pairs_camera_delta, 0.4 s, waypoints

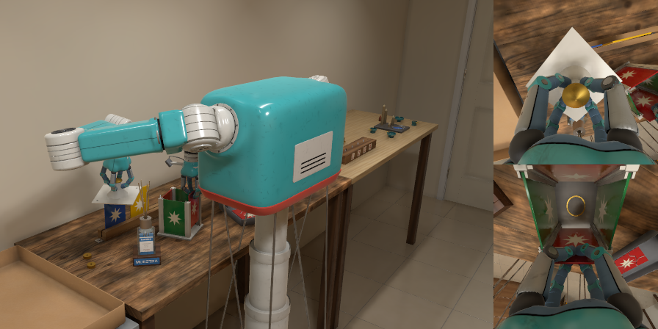R -179 103 1750, -2 94 33, 88 -14 46, 2, tips 0 -8 122, 7 0 123, 0 8 122, -8 0 122. L -412 63 1645, -15 81 57, 9 -57 82, 23, tips 0 18 121, 18 0 121, 0 -19 121, -18 0 120. Base. Camera 829, 3 -94 -33

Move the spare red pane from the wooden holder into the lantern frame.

R: position x=-1 y=+21 z=+8 rotation rx=-0.1 ry=+0.2 rz=+1.0 grip=-2 thumb thumb_x=+0 thumb_y=+3 thumb_z=-2 index index_x=-7 index_y=+0 index_z=-4 middle middle_x=+1 middle_y=-6 middle_z=-3 ring ring_x=+5 ring_y=-1 ring_z=-3 | L: position x=+1 y=+0 z=-1 rotation rx=-0.1 ry=+0.5 rz=+0.4 grip=-14 thumb thumb_x=+0 thumb_y=-8 thumb_z=-4 index index_x=-17 index_y=-4 index_z=-9 middle middle_x=-1 middle_y=+21 middle_z=-12 ring ring_x=+18 ring_y=-4 ring_z=-11 | base forward=+0 left=+0 turn_left=+0.0
